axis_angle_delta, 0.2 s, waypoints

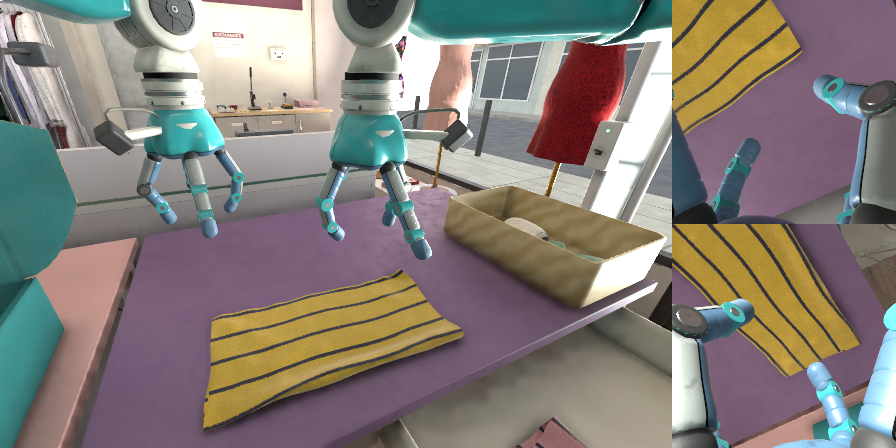R 468 -118 1011, -1 0 -100, -31 95 1, 58, tips 0 -36 123, 95 0 110, 0 35 123, -95 0 110. L 553 84 1013, 0 0 -100, -30 95 0, 58, tips 0 36 124, 96 0 109, 0 -35 123, -92 0 112. Base. Head -12 26. Camera 166 -19 1165, 88 -19 -44, -21 -98 0

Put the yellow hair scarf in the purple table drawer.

right position: 0.0 -0.1 0.0; thumb: 0.0 0.0 0.0; index: 0.2 0.0 -0.2; middle: 0.0 0.0 0.0; ring: -0.1 0.0 -0.1
left position: 0.0 -0.1 0.0; gripper: 5.8; thumb: 0.0 -0.1 0.0; index: -0.1 0.0 0.1; middle: 0.0 0.1 0.0; ring: -0.4 0.0 -0.3
base: -0.5 0.4 -5.0
head: -0.1 0.0
